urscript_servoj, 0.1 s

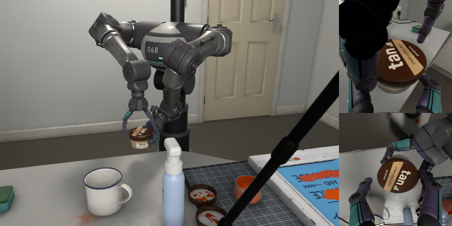R joints 104 -12 55 72 116 58 120, 338 75 857, 5 4 -100, -68 73 -1, 79, tips 0 -44 96, 8 44 98, -8 47 98. L joints 91 0 25 120 6 100 67, 338 81 819, 94 -5 -33, -5 -100 0, 58, tips 0 34 96, 8 -36 97, -8 -36 97. Torso joints 302. Camera 997 579 1219, -80 -48 -36, -52 86 0
servoj([1.8204, -0.2081, 0.9676, 1.2612, 2.0181, 1.0061, 2.1030]) # right
rq_move(14) # right
set_thumb([0.000, -0.044, 0.096]) # right
set_index([0.008, 0.044, 0.098]) # right
set_middle([-0.008, 0.047, 0.098]) # right
servoj([1.5872, 0.0027, 0.4288, 2.0926, 0.1011, 1.7483, 1.1638]) # left
rq_move(76) # left
set_thumb([0.000, 0.034, 0.096]) # left
set_index([0.008, -0.036, 0.097]) # left
set_middle([-0.008, -0.036, 0.097]) # left
set_torso([0.302])

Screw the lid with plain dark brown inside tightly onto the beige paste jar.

servoj([1.9106, -0.1436, 0.9980, 1.3854, 2.0337, 1.0181, 2.1376]) # right
rq_move(0) # right
set_thumb([0.000, -0.047, 0.096]) # right
set_index([0.008, 0.053, 0.096]) # right
set_middle([-0.008, 0.055, 0.095]) # right
servoj([1.5874, 0.0010, 0.4305, 2.0908, 0.1042, 1.7470, 1.1613]) # left
rq_move(121) # left
set_thumb([0.000, -0.002, 0.086]) # left
set_index([0.008, -0.007, 0.093]) # left
set_middle([-0.008, -0.008, 0.092]) # left
